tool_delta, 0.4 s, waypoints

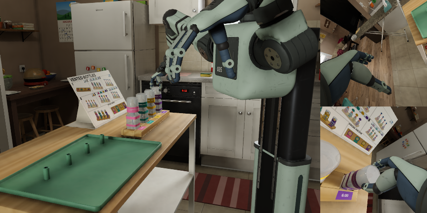R -24 270 1620, 0 100 1, -70 -1 72, 49, tips 13 12 104, 20 74 107, 5 73 105, -9 36 47. L 65 50 437, 0 100 0, 96 0 26, 81, tips 13 10 103, 18 -89 104, 3 -90 105, -11 -90 102. Base. Camera 442, 0 23 97, 100 1 0

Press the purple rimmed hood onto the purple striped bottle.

R497502490501501500485t503535489i499489500m500478495r500500500 L506499498500499500500 B500500500
